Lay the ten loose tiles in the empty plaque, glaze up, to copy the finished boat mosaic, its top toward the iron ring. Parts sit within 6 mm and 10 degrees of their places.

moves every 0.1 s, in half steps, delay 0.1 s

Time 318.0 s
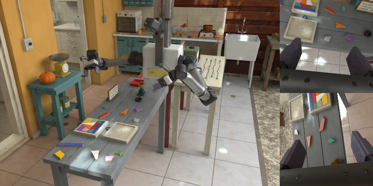C525 R402665702504569428411535528094e408678803 L525653618422557526532501595094e614682633

hold
R500498500 L500498500
R500492500e500492500 L500492500e500492500
R500484500e500484500 L500484500e500484500
R500478500e500478500 L500478500e500478500
R500472500e500472500 L500472500e500472500
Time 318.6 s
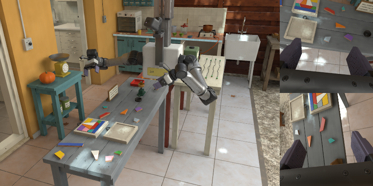C525 R402663702504569428411535528094e408676803 L525651618422557526532501595094e614680633

R500466500e500464500 L500464500e500464500
R500458500e500460500 L500458500e500460500
R500452500e498456498 L500454500e498454498
R500450500e496456497 L500450500e498452498
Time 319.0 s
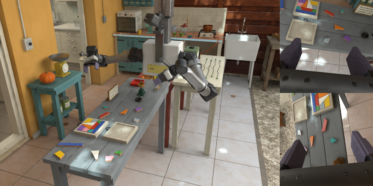C525 R402656702504569428411535528094e408668803 L525643618422557526532501595094e613673633

R500456500e498458498 L500454500e498456498
R500462500e500462500 L500462500e500462500
R500462500e500462500 L500464500e500462500
R500462500e500462500 L500464500e500464502
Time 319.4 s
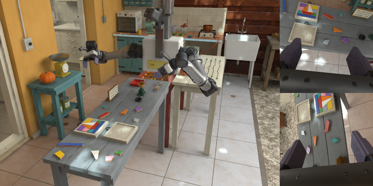C525 R402646702504569428411535528094e407659803 L525633618422557526532501595094e613663633

R500462500e500460500 L500462500e500462500
R500462500e500462500 L500462500e500462500
R500464500e500462500 L500462500e500462500
R500464500e502462500 L500464500e500462500
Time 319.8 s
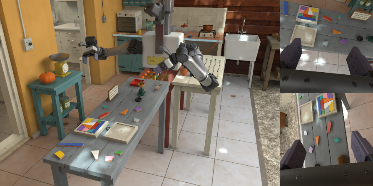C525 R402637702504569428411535528094e407651803 L525625618422557526532501595094e613655633

R500460500e500460500 L500460500e500460500
R500460500e500460500 L500460500e500460500
R498460500e500460500 L500460500e500460500
R500462500e500460500 L500462500e500462500
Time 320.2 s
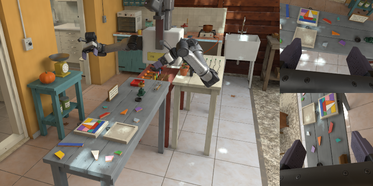C525 R402629702504569428411535528094e407642803 L525616618422557526532501595094e613646633

R500462500e500462500 L500462500e500462500
R500462500e500462500 L500462500e500460500
R500460500e500462500 L500460500e500460500
R500462500e500462500 L500460500e500462500
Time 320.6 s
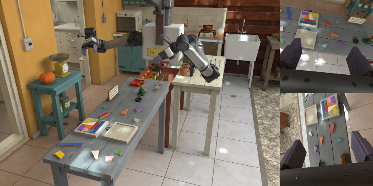C525 R402620702504569428411535528094e407634803 L525608618422557526532501595094e613638633

R500462500e500462500 L500462500e500462500
R500462500e500462500 L500462500e500462500
R500462500e500462500 L500462500e500462500
R500462500e500462500 L500462500e500462500
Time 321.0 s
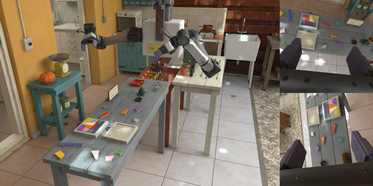C525 R402612702504569428411535528094e407625803 L525599618422557526532501595094e613629633

R500462500e500462500 L500464500e500462500
R500464500e500462500 L500464500e500464500
R500464500e500464500 L500464500e500464500
R500462500e500464500 L500462500e500462500
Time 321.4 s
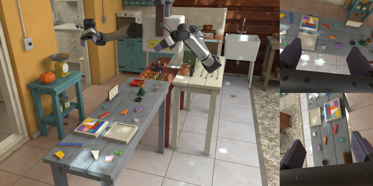C525 R402604702504569428411535528094e407617803 L525591618422557526532501595094e613621633

R500460500e500462500 L500460500e500460500
R500462500e500460500 L500462500e500462500
R500464500e500462500 L500464500e500464500
R500464500e500464500 L500464500e500464500
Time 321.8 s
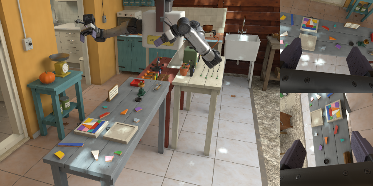C525 R402595702504569428411535528094e407609803 L525583618422557526532501595094e613613633

R500464500e500464500 L500464500e500464500
R500464500e500464500 L500464500e500464500
R500464500e500464500 L500464500e500464500
R500464500e500464500 L500464500e500464500
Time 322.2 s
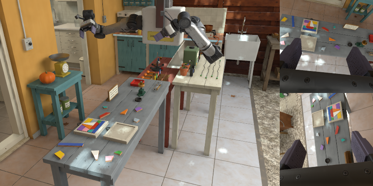C525 R402588702504569428411535528094e407601803 L525575618422557526532501595094e613605633

R500464500e500464500 L500464500e500464500
R500468500e502466500 L500468500e502466502
R500476500e505468505 L500476500e503470505
R500484500e505478505 L500484500e502480502
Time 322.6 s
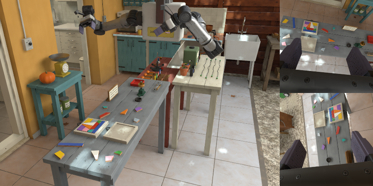C525 R402580702504569428411535528094e407593803 L525567618422557526532501595094e613597633

R500492500e502490502 L500490502
R500496500
L500498500
hold
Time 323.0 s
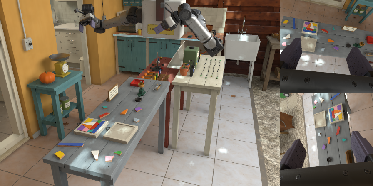C525 R402578702504569428411535528094e408590803 L525565618422557526532501595094e614595634

hold
B501500501
B504500507
B508500515
B512500523
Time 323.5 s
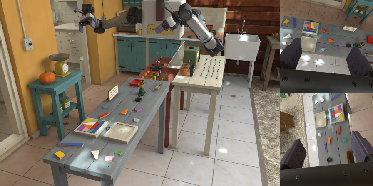C525 R402578699505569428411535527094e407590802 L526565617422557525531501595094e614595633

B517500531
B522499539
B527498547
B531497553
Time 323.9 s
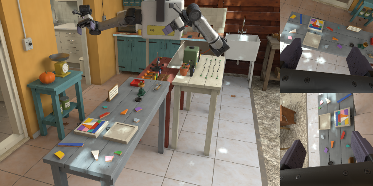C525 R405578677513569429408535518094e401590783 L537565608420557517521501598094e622595634

B535495559
B538493565
B542491570
B545488574
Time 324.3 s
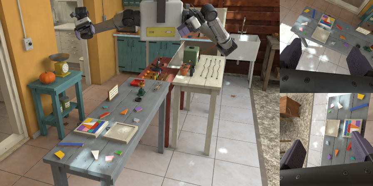C525 R414578638526569432406535501094e391590743 L556565595418557501502501600094e635595635

B547484577
B547480580
B547477582
B547474583
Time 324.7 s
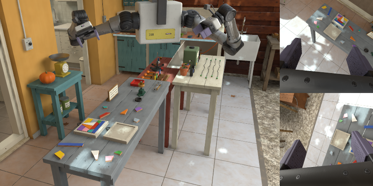C525 R430578591541569440409535479094e384590689 L579565583420557482479501598094e646595640

B546471583
B543469582
B539467580
B536466578
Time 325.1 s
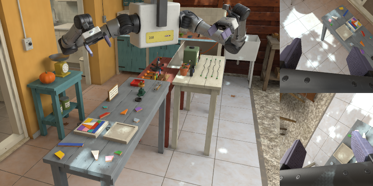C525 R454578548554569452417535457094e386590631 L600565577427557463455501589094e652595649

B532466575
B527467570
B524468566
B520470561
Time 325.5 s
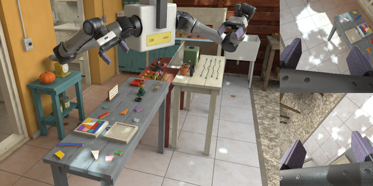C525 R479578518564569466429535440094e395590582 L615565578437557448437501577094e650595660

B516473554
B512477547
B510480541
B507484533
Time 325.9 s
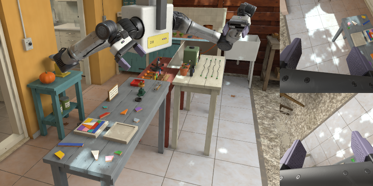C525 R498578502568569476439535429094e406590550 L623565582446557438425501566094e644595670

B505488525
B503492516
B501495508
hold
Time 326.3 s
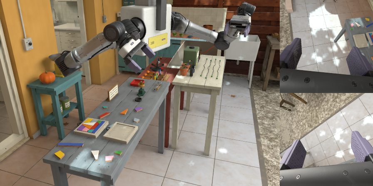C525 R507578496570569481444535425094e412590536 L626565585450557435421501561094e640595674

hold
hold
hold
hold
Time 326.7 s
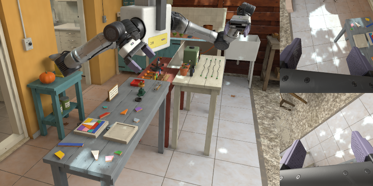C525 R507578496570569481444535425094e413590535 L626565585450557435421501561094e640595674

hold
R502502500
R504504503502498500500
R507508505502496498500
R511514506504492499500
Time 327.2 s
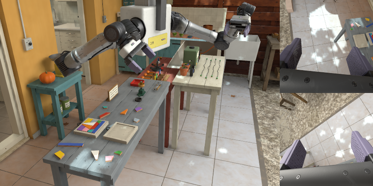C525 R507578496570569482445536425094e413590535 L626565585450557435421501561094e640595674

R515520509504490499500
R518522512507490497500
R521526516509488498500
R523530517509486496500e507512497
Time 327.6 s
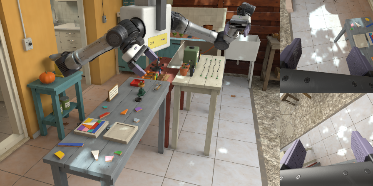C525 R511583499572569490451540423094e413590535 L626565585450557435421501561094e640595674

R527534519509484494500e509516498
R528538524511482494500e509512498
R529540528513482494500e507510497
R530544532516482493500
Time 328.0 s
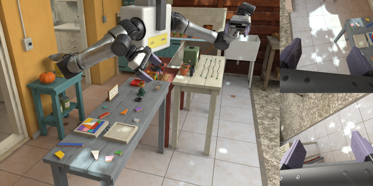C525 R517591503575566505463548421094e414593534 L626565585450557435421501561094e640595674

R532546535516482491500
R534546537516482489500
R533548539518482489500
R532552543520484490500
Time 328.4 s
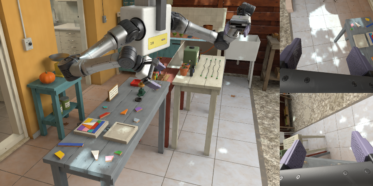C525 R524601511578559523478560423094e416595534 L626565585450557435421501561094e640595674

R532554545521486488500
R530554547521488488500e510516500
R529554548521488488500e511510496
R527558550522490490500e511512496
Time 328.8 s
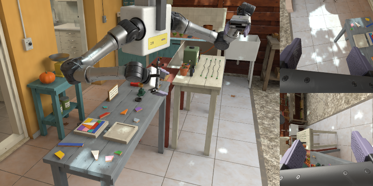C525 R531613521579547540491573432094e418599533 L626565585450557435421501561094e640595674

R524560554524494490500e510516500
R520562555524498490500e510516502
R518566554522500492500e510514500
R515568558521500496500e511514498
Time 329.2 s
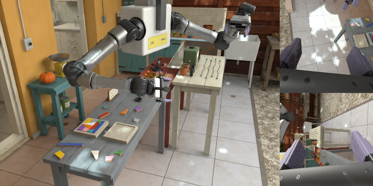C525 R536626533580532550500584446094e421602533 L626565585450557435421501561094e640595674

R511570559520502500500e511514498
R505574560520506502500e510514500
R498578563520506504500e508512500
R492580564517506507500e510512500
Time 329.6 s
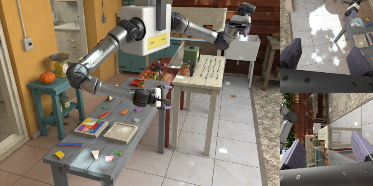C525 R538642546582524552499592460094e423605533 L626565585450557435421501561094e640595674

R485584566516508513500e510510500
R478586571513506517500e508510500
R469588573511506518500e508510500
R459588576506504522500e508510500
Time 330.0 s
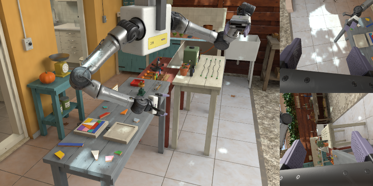C525 R535660561582526551489595471094e425608533 L626565585450557435421501561094e640595674

R450592580501502525500e507512503
R444596587495500524500e508520510
R442602601486496522500e511534518
R438608620472488519500e512548533
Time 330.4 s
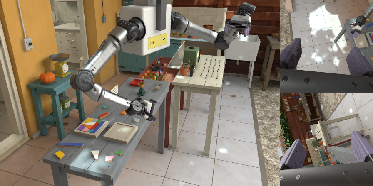C525 R524681579577540549472591470094e427612534 L626565585450557435421501561094e640594674

R441602633463480513500
R449588637458474506500e518562554
R456572632457468502500e519562559
R460556631457462500500e519558561
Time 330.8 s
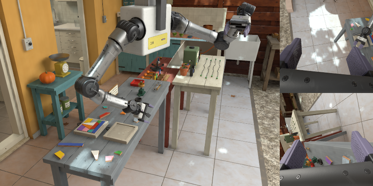C525 R512702608566558546473577442094e430624545 L626565585450557435421501561094e640595674

R467544628460460498500e522554563
R470532623462460497500e524548564
R474520615462458495500e522544563
R475512609465456493500e522540563
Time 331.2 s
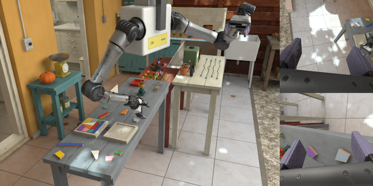C525 R505711635554571544495555417094e434636559 L626565585450557435421501561094e640594674

R477504606469456492500e523534561
R479498598471458492500e523530560
R480494590473460491500e522526555
R482490580475462491500e520522553
